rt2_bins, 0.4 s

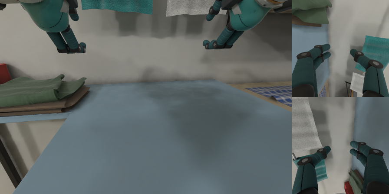R 562 -244 1006, 95 -1 -32, -32 0 -95, 49, tips 0 -34 146, 12 33 147, -12 33 147. L 562 97 1001, 94 -2 -33, 33 2 94, 50, tips 0 34 146, 12 -33 146, -12 -33 147. Base. Head -8 23. Camera 191 -14 980, 91 -14 -39, -15 -99 0

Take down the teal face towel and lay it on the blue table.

0 150 158 128 128 94 127 156 128 128 128 128 128 128 128 128 128 151 127 129 128 94 128 154 128 128 128 128 128 128 128 128 128 128 128 128 128 128
